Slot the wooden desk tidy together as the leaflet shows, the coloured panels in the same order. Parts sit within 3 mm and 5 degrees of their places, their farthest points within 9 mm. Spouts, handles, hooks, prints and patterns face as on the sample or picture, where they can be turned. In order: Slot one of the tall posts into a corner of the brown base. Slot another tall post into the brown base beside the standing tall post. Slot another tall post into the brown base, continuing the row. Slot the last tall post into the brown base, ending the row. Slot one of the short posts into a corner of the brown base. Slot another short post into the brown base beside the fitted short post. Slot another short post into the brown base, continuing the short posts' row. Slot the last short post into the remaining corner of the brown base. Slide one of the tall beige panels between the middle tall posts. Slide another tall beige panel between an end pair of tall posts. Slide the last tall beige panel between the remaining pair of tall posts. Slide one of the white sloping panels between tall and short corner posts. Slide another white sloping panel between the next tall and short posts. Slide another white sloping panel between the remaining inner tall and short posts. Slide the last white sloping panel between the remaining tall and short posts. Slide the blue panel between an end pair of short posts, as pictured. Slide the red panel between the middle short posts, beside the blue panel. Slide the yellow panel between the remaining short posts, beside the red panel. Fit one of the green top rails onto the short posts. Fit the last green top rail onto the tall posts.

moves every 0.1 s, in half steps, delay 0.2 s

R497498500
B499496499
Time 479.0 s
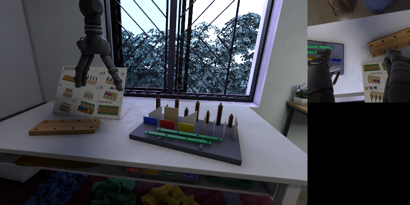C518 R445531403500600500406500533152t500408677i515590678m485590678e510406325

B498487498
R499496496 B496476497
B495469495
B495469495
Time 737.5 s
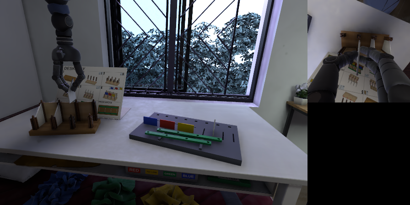C518 R406539424499600498401499487000t500488676i515511678m485510678e491417367

R497512497
R497508497
hold
R497500500
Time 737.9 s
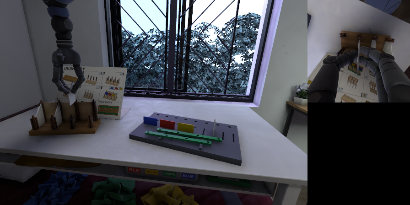C518 R406542424499600498401499486000t500488676i515511678m485510678e491419368

hold
hold
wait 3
R496500501499502498500
R494502502497504497500
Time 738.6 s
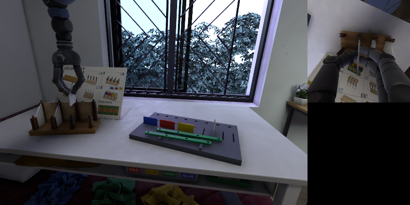C518 R406542424499600498401499486000t500488676i515511678m485510678e491419368

R496504501
R497506500
R499506498
R499508498
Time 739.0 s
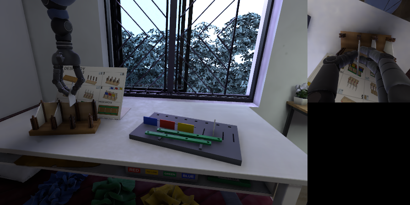C518 R406544424500600497401500488000t500488676i515511678m485510678e489420369

R500508500
R498508501
hold
hold
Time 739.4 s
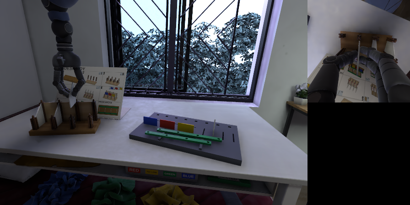C518 R406545425500600497401500488000t500488677i515511677m485510678e489421370

hold
R497492497
R497484497e502490496
R497472500e493466495
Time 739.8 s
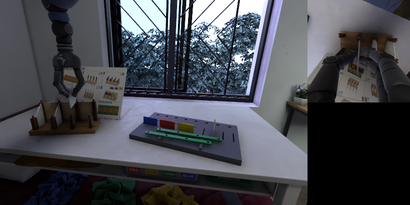C518 R406545424500600497401500488000t500487677i515511677m485510678e489421370

R497466500e486446493
R494470500e489458494
R496482498e496480495
R497492500e502498499
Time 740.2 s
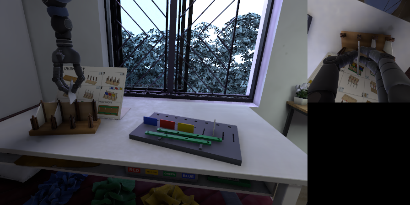C518 R406540424501600497401500488000t500487677i515511677m485510678e487412368

hold
hold
hold
R496496498
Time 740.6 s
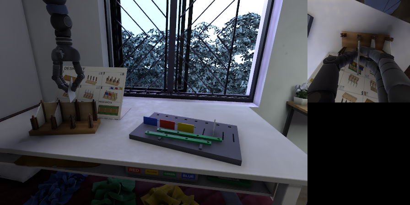C518 R406539424500600497401500488000t500487677i515511677m485510678e487412368

hold
hold
R496496498
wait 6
R497498500499500498500
R498500501496500498500
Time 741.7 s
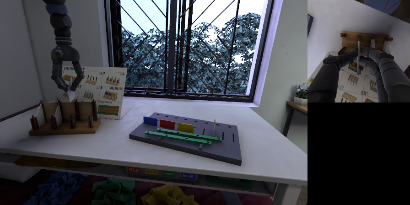C518 R406539424500600497401500488000t500487677i515511677m485510678e487411368

R498502501492502499500
R498502504487502501500
R498502504486502499500
R498500504489502499500
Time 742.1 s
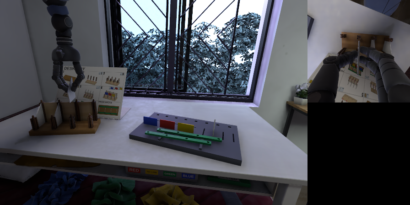C518 R406539425500599490401499489000t500487677i515511677m485510678e484412370

R497500503492500499500
R499500498494500500500
R499500498
hold
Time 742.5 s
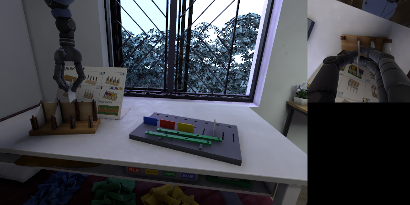C518 R406540426501599484401499489000t500487677i515511677m485510678e482413373

hold
hold
hold
hold
R499498498
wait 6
R497502500
R496508501
R496512501
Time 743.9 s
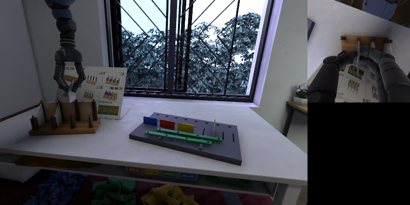C518 R406540426501599484401499490000t500487677i515511677m485510678e482413373

R496512498
R497510497t500505498
R497506497
hold
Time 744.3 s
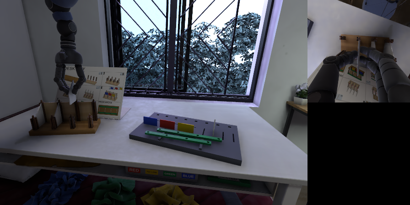C518 R406543426501599484401499490000t500488677i515511677m485510678e481415374

hold
R497498500
hold
hold
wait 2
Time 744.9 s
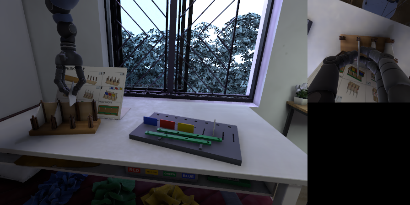C518 R406544426501599484401499490000t500488677i515511677m485510678e481416374

hold
R499498498499498498500
R499500498
R497502500
R497506500
R499506498
R497506497
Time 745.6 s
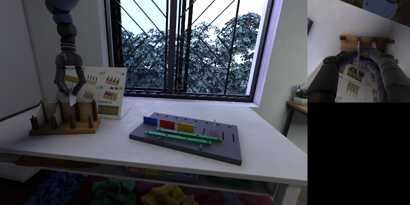C518 R406545426501599483401499489000t500488677i515511677m485510678e481416375

R496506498
R496506498
hold
hold
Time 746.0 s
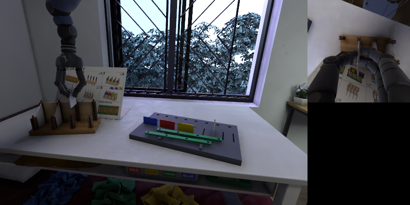C518 R406547426501599483401499489000t500488677i515511677m485510678e481418375

hold
R497506500t500506498i500498500m500498500
R497514500e498508504
R497522497
R497524497502500499500t500505498i500496499m500496499
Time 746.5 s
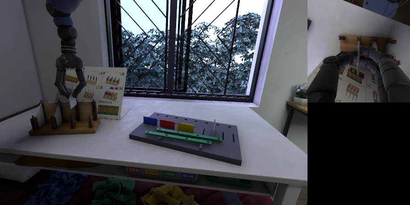C518 R406548426501599483401499489000t500488676i515511678m485511678e480418376

R497524497
R497516500
R497512500
R499510498
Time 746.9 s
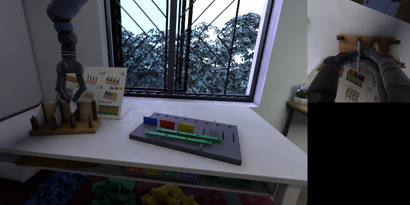C518 R406554426502599484401500489000t500488677i515511678m485511679e480421377

hold
hold
hold
hold
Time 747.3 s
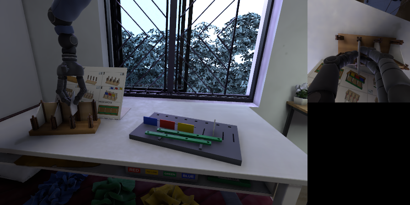C518 R406555426502599484401500489000t500488677i515511678m485511679e480422377

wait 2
R497500500497502503500
R498504501491502505500
R498506501493502504500
R497506500
R497506500
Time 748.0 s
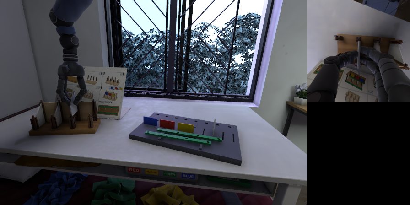C518 R406556426499598480401497490000t500488677i515511678m485511679e480424378

R499506498
R499506498
R497504497
R496502498
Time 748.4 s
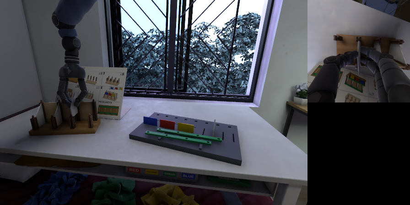C518 R406558426499598480401497490000t500488677i515511678m485511679e480426378

hold
hold
hold
R499506498
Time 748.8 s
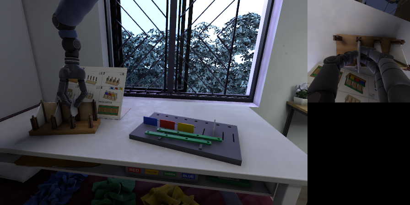C518 R406558426499598480401497490000t500488677i515511678m485511679e480426378

R499518498
R497532497e494520508
R497540497
R497536497
R499528498502500499500
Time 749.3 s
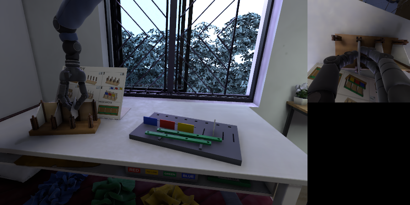C518 R406565426499598480401497490000t500488677i515511678m485511679e479429379

R499520498
R499512498
R499504498
hold
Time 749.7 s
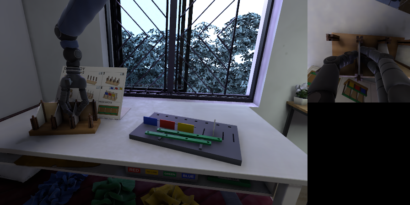C518 R406570426499598480401497490000t500488676i515511678m485511679e479433380

hold
Rt500503499i500497499
Rt500501500i500499500m500499500
R497498500t500499500i500501500m500501500
Rt500498500i500502500m500502500
Rt500497500i500504500m500504500
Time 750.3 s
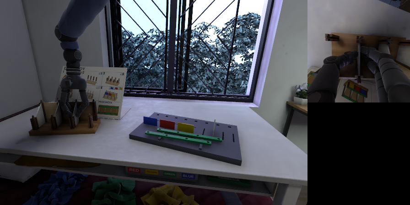C518 R406570426499598480401497490003t500487677i515513678m485512679e479433380

Rt500496500i500505500m500505500
Rt500494500i500505500m500508500
Rm500507499
hold
hold
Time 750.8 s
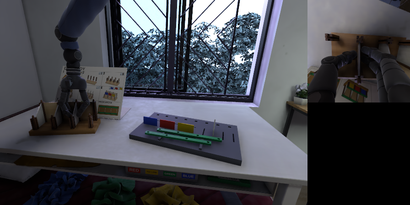C518 R406570426499598480401497490015t500481677i515518678m485519678e479433380

hold
Rm500500499
R497494500m500499500
R497486500
R499474498m500498500
R502454496m500498500
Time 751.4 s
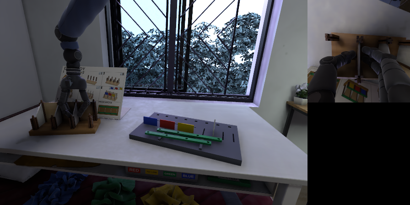C518 R406569426499598480401497490016t500480677i515518678m485520678e479433380

R507436496e511462485
R522418494500502500500e522448473
R540412494500504500500e532442461
R563422490501506502500
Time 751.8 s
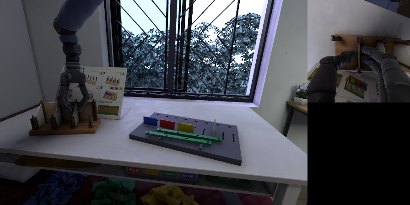C518 R409557425499598481400498491015t500480677i515518678m485519678e482424376

R585440487503508500500
R599466486503510500500
R603484484502510499500e561492439
R605498483502510499500e557496440
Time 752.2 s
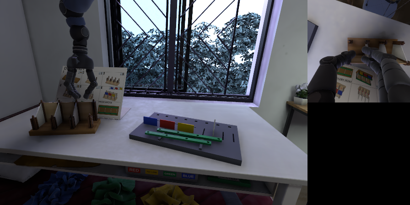C518 R423545424498599483400497495015t500480677i515518678m485518678e495416363

R605504483504510499500
R607508483504510499500
R607506483504510499500
R605506483504508499500e545508442
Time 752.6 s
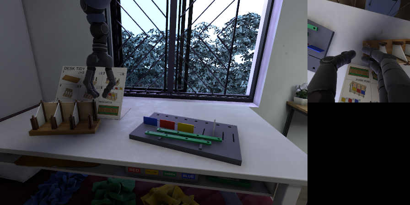C518 R448545420496599486400497504015t500480677i515518678m485518678e508417349

R605506483503508497500e541506443
R606506485503510497500e539510445
R605508483504510499500e538514443
R606506485504510499500e535514446
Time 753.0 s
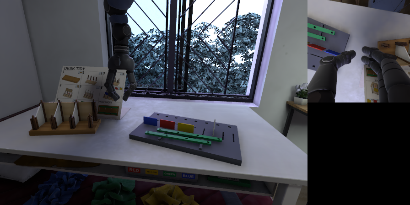C518 R471547417495599488401497510015t500480677i515518678m485518678e517418336

R606506482504510499500e532516448
R607506483505510496500e529514451
R606508482505510496500e526516454
R603506484504510499500e523514456
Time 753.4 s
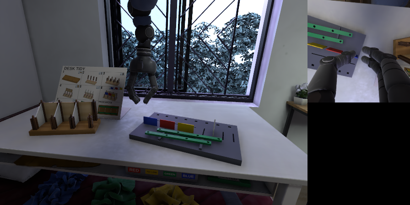C518 R494549414495600492402496517015t500480677i515518678m485518678e525420324

R605506483504510499500
R607506483505510496500
R607506483505510496500
R605504483503510497500e521538463
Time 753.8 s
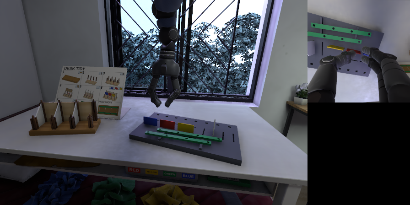C518 R517551411495600495403496524015t500480677i515518678m485518678e529423314

R605506483503510497500
R606508482503510497500
R602508486505510496500
R593508485505510496500
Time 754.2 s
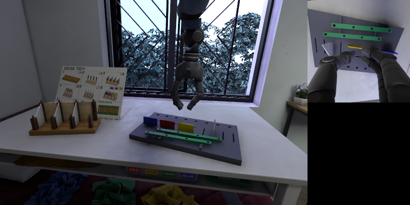C518 R540553408495600498405496531015t500480677i515518678m485518678e533429307

R580510486505508496500e503514497
R566512488503506497500e501516504
R550512491503504497500e502526506
R530512495e502530506
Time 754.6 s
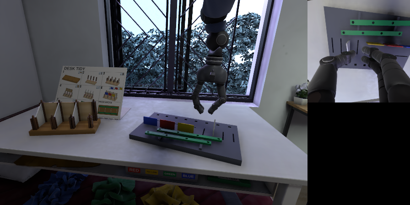C518 R557556406496600500407496536015t500480677i515518678m485518678e534432305

R514510495502502499500e502530506
Re501522507
R499498498
hold
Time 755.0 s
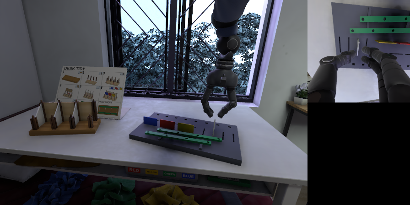C518 R563559405496600501408496538015t500480677i515518678m485518678e535436304

hold
hold
R496506498
R496516498500500497500
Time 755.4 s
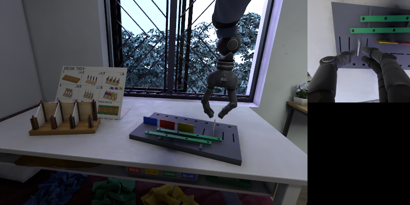C518 R563559405496600502408496538015t500480677i515518678m485518678e535436304

R497534500
R497546500
R497550500
R497546497
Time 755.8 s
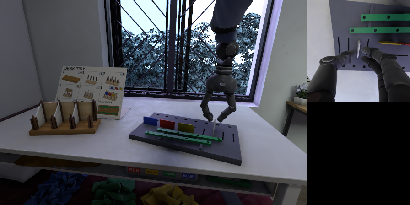C518 R563568405497600501408497538015t500480677i515518678m485518678e535440305

R497532497
R497518497
hold
R496500498
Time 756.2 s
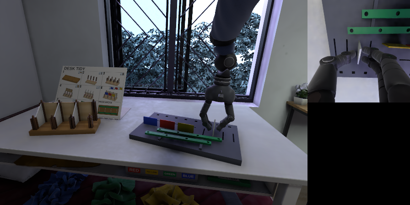C518 R563575405497600501408497538015t500480677i515518678m485518678e535444307

Rt500505500i500495500m500497501
Ri500494500m500496501
R499496498t500506500i500494500m500495500
Rt500506500i500494500m500494500
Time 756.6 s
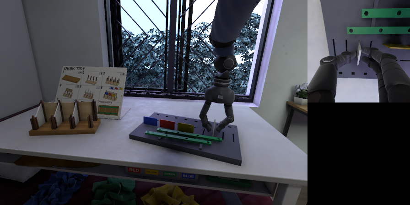C518 R563575405497600502408497538010t500483677i515515679m485517679e535444307

Rt500505500i500494500m500494500
Rt500505500m500494500
Rt500502499i500497499m500498499
Rt500505497i500496497m500497498
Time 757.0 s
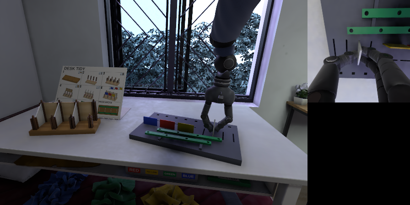C518 R563575405497600502408497538001t500487678i515510679m485511679e535444307

R497496497t500506497i500495497m500497498
R497486500t500507497i500494497m500496498
R497474500i500494498
R496458498e498484501
R493448498500498500500e497478505
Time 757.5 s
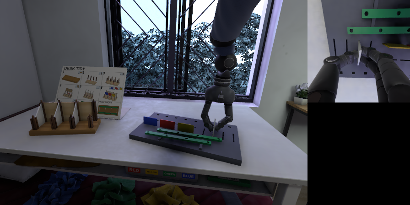C518 R563572405497600502408497538000t500488677i515510678m485511678e535443306

R481440503500488500500
R467442505500478500500
R456448507500468500500
R451458508498464501500
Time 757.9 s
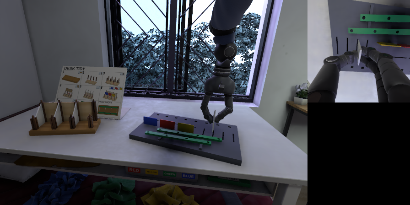C518 R560562406497600502405497530000t500488677i515510678m485511678e535437304

R448470508498462501500
R447476509498462501500
R448482508500462500500e493484514
R448484508500464500500e492482518
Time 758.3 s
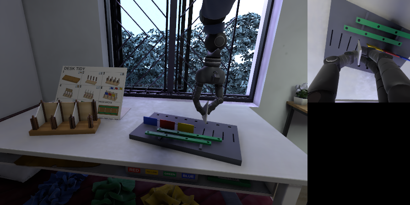C518 R548555408497600500400497500000t500488677i515510678m485511678e534433304

R449484505500462500500
R447486506498462501500
R448488508498462501500
R447488509500462500500
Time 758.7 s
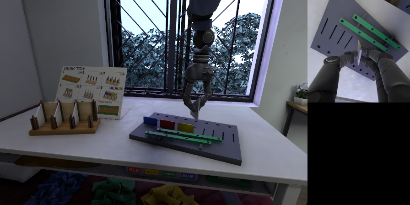C518 R538553409497600499404497473000t500488677i515510678m485511678e533428306

R447490506500464500500
R447490506500464503500
R447490506500462503500e490488522
R448488508500462500500
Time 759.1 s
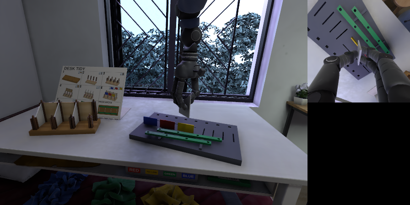C518 R527551411497600498415496448000t500488677i515510678m485511678e532426309

R448488508500462500500
R447490506500462500500
R447490506500462500500e494504518
R448490508500462500500e498514515
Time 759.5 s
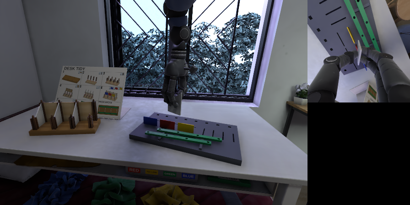C518 R518550412498600498430497429000t500488677i515510678m485511678e530422313

R448490508500462503500e496512517
R448490508498464501500
R448488508500464500500
R447488506500462500500
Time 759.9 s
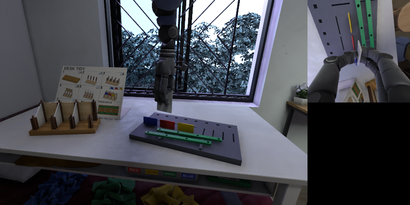C518 R506548414498600497455496411000t500488677i515510678m485511678e528423316

R447488506501462502500
R447490506500462500500
R450490506500462500500
R447490506500462500500e482484529
